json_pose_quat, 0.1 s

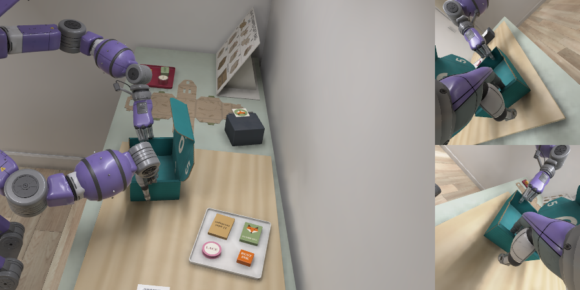R 579 -171 74, 16 -2 -99, -1 100 -3, 25, tips 15 19 124, 15 75 125, 6 43 74, -10 40 66. L 572 90 75, 15 3 -99, 0 100 3, 25, tips 15 -19 124, 15 -74 126, 6 -43 75, -10 -41 66. Base. Camera 537 -1258 1038, 17 79 -58, 98 -14 10
{"right": {"position": [0.579, -0.171, 0.074], "rotation": [0.080, -0.004, 0.997, -0.013], "gripper": 0.025, "thumb": [0.015, 0.019, 0.124], "index": [0.015, 0.075, 0.125], "middle": [0.006, 0.043, 0.074], "ring": [-0.010, 0.040, 0.066]}, "left": {"position": [0.572, 0.090, 0.075], "rotation": [0.078, -0.001, 0.997, 0.015], "gripper": 0.025, "thumb": [0.015, -0.019, 0.124], "index": [0.015, -0.074, 0.126], "middle": [0.006, -0.043, 0.075], "ring": [-0.010, -0.041, 0.066]}, "base": [0.000, 0.000, 0.000]}

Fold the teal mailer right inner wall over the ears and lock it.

{"right": {"position": [0.580, -0.174, 0.072], "rotation": [0.079, -0.003, 0.997, -0.017], "gripper": 0.010, "index": [0.015, 0.065, 0.124], "middle": [0.006, 0.043, 0.075], "ring": [-0.010, 0.041, 0.065]}, "left": {"position": [0.573, 0.093, 0.073], "rotation": [0.078, -0.001, 0.997, 0.017], "gripper": 0.010, "thumb": [0.015, -0.020, 0.124], "index": [0.017, -0.064, 0.124]}, "base": [0.004, -0.008, 0.013]}
